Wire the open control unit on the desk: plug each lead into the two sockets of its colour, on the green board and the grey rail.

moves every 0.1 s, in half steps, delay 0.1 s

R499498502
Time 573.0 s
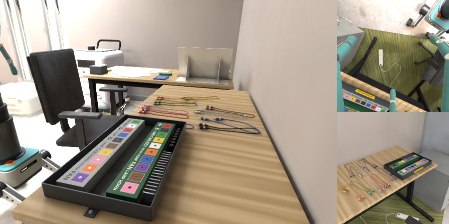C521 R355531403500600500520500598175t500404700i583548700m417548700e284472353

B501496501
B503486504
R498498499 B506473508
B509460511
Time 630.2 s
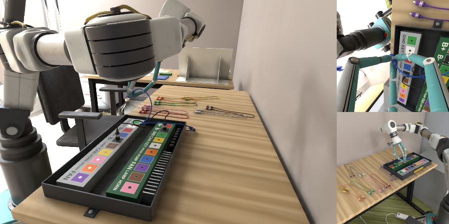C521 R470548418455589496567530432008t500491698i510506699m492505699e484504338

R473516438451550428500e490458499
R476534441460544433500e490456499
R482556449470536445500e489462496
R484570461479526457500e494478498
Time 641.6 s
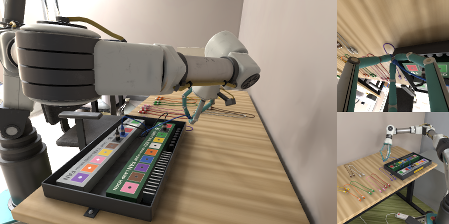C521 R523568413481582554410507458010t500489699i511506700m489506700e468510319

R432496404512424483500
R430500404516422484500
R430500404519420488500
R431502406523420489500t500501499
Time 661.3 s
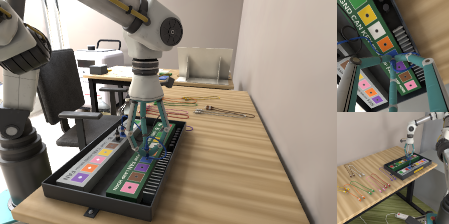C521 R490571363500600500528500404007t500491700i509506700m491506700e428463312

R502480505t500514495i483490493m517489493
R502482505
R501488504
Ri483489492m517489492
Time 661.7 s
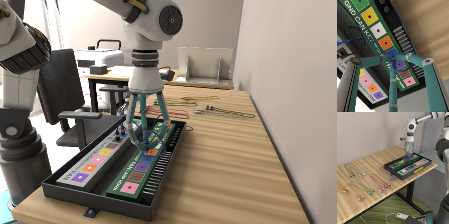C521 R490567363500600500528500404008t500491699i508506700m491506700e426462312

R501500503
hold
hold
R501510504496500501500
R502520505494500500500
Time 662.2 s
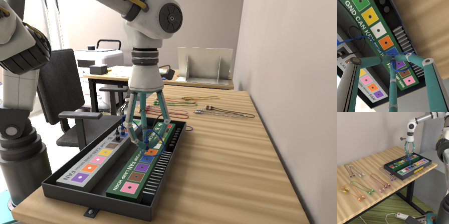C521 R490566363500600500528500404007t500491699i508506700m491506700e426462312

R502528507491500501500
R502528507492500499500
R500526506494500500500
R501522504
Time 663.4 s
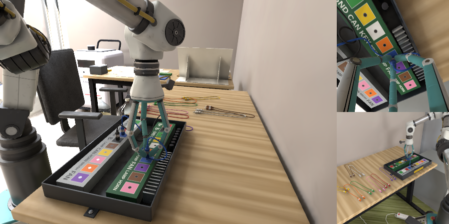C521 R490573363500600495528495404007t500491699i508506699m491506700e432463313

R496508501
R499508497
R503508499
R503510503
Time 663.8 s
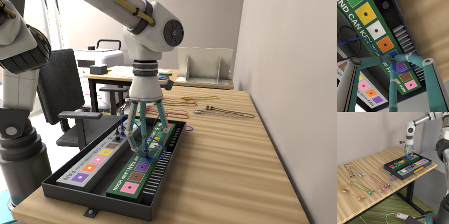C521 R489573363500600495528495404007t500491699i508506699m491506700e432463313

hold
R503510503
hold
hold
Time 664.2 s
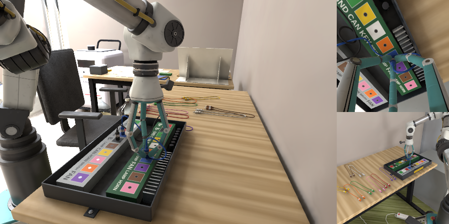C521 R489573363500600495528495404007t500491699i508506699m491506700e432463313

hold
R501510503
R499510504
R499512502
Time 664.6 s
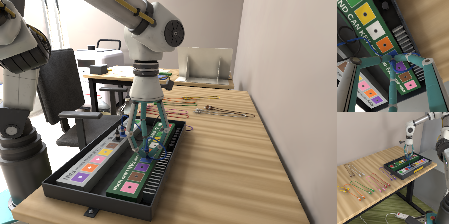C521 R490573363500600495528495404007t500491699i508506699m491506700e433463313

R500512500
R502514501
R504512501t500515494i483489492m518489492
R504508501t500505498i494496498m506496498
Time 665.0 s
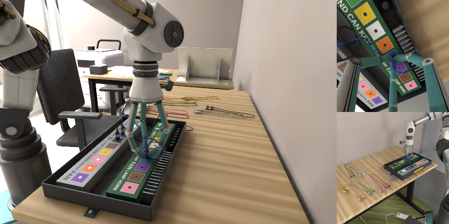C521 R489573363500600495528495404007t500491699i508506699m491506700e432463313

R503502503t500499500i501500500m499500500
R501500503t500499500i501501500m499501500
R501500503t500498500i501501500m499501500
R501494503t500498500i502501500m499501500
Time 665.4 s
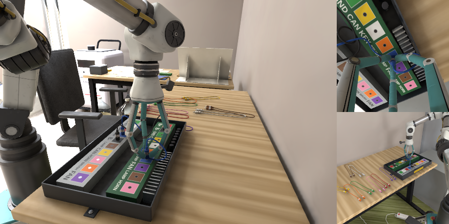C521 R490573363500600495528495404011t500489699i510507700m489507700e432463313

R501488503502500501500t500495500i504502500m496502500
R501480503506500500500t500494500i505502500
R500474500506500500500t500496500
R500476500506500500500
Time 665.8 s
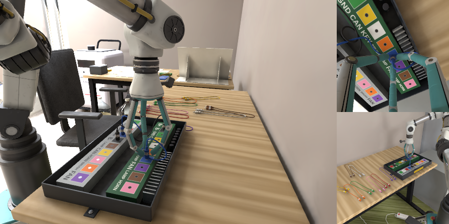C521 R490570363500600497528497404021t500482699i514509700m485509700e431462313

R502480501
R501490503502500501500
hold
hold
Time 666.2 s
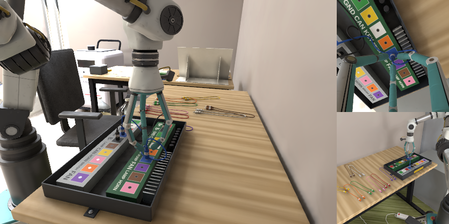C521 R490567363500600499528500404023t500482699i515509700m485509700e427462312

hold
R498508499500492500500t500501500
R496512494500484500500
R494514492500480500500
R494516494500480500500
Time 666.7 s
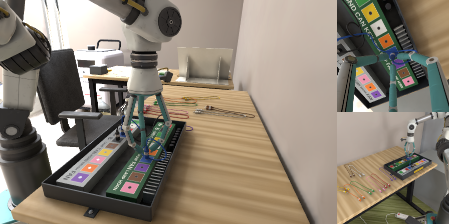C521 R489568362500600500533500406022t500483699i515509700m485509700e426463312

R495522496500486500500
R498530499
R499534502500498500500
R501534504
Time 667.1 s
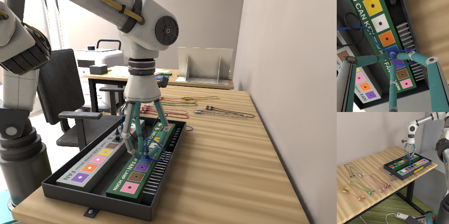C521 R488572361500600500541500409022t500483699i515509700m485509700e426464310

R501526503
R501518503
R504510506
R506506508
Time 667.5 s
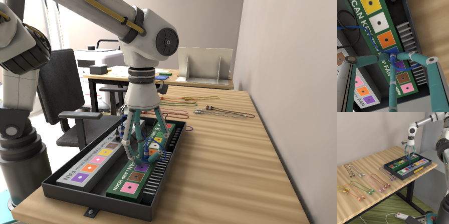C521 R488576361500600500541500409022t500483699i515509699m485509700e427466310

R507506511i500499500
R509506512m501499500
R509506512
R509506512m502498500
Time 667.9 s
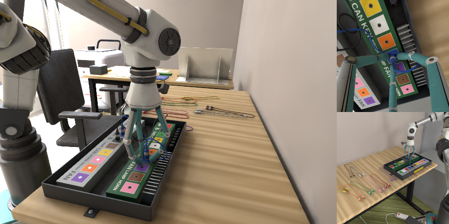C521 R489576362500600500541500409022t500483699i515509699m484510700e429467310

R509506512
R507506511
R507500511m504498499
R506496508
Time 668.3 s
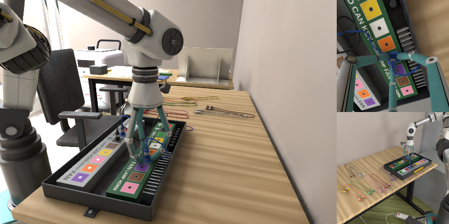C521 R489576363500600500541500409023t500483699i515508699m482509700e430467310

R504492506
R501486503m500501500
R499482502m499501501
R499476502t500499500i501501500m498501501
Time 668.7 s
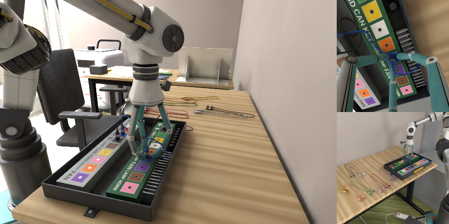C521 R490574363500600500541500409020t500483699i515508699m486508699e430467310

R499472502e471480503
R501472503
R501478503
R501488503
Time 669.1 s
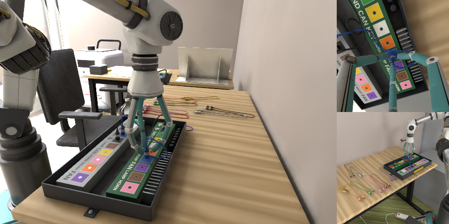C521 R489569363500600500541500409023t500482699i516509699m485509700e428464311

R503494503
hold
hold
R501502503
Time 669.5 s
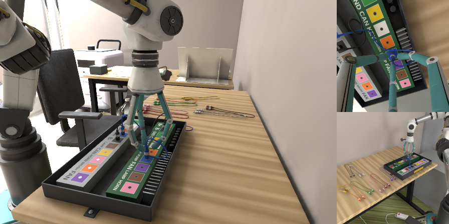C521 R490567363500600500541500409023t500482699i516509699m485509700e427464311

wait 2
R499502504
R499500504t500503500i498499500m503498500
Rt500505500i496498500m505497500
Rt500505500i496498500m505497500
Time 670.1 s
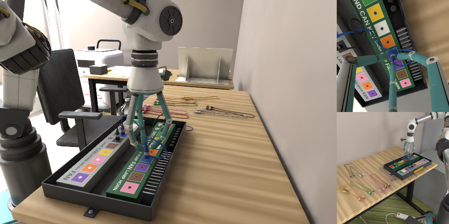C521 R489567363500600500541500409020t500484699i515509699m486508700e427464311

Rt500505500i496498500m505497500
Rt500504500i496497500
Rt500501499i499499499m502499499
Rt500505498i493496497m508496497
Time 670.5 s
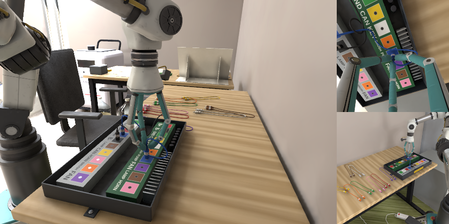C521 R489567363500600500541500409007t500490699i509505699m492505700e426463311

Rt500501500i498499500m501500500
Rt500502500i497499500m503498499
Rt500504499i493496498m507496497
Rm507496497
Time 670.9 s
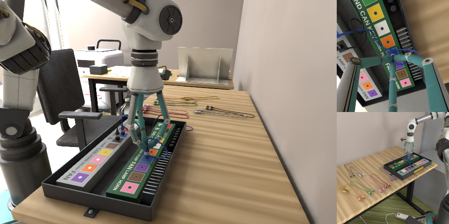C521 R489567363500600500541500409003t500492699i508504699m494503699e426463311

Ri495497498m506497498
Rt500504499i494497498m507497498
Ri493496497m508496497
hold
R501504504i494497498m506497498
Rt500503499i495498498
R501506504m505498498
R503508503
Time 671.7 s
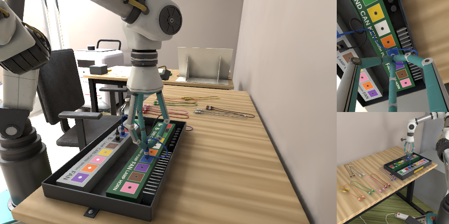C521 R489567363500600500541500409001t500493699i507504699m495503699e426463311

R503512503
R503514503t500504499i494497498m507497498
R501516504t500505498i492496497m508496497
R501516503t500506498i491495497m510495497
R501518503t500507497i489494496m511494496
